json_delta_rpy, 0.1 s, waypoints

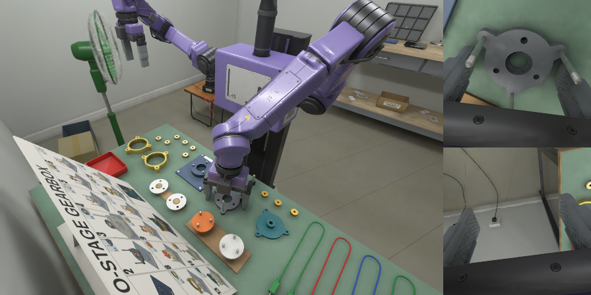R 363 -348 241, 0 0 -100, 0 100 0, 94. L 484 212 14, 0 0 -100, -42 91 0, 94. Camera 770 424 501, -59 -49 -64, -66 75 3

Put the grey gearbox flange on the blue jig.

{"right": {"position": {"x": 0.5, "y": -0.2, "z": 0.1}}, "left": {"position": {"x": -0.6, "y": -0.2, "z": 0.2}, "rotation": {"roll": -0.1, "pitch": 0.4, "yaw": 0.0}}}
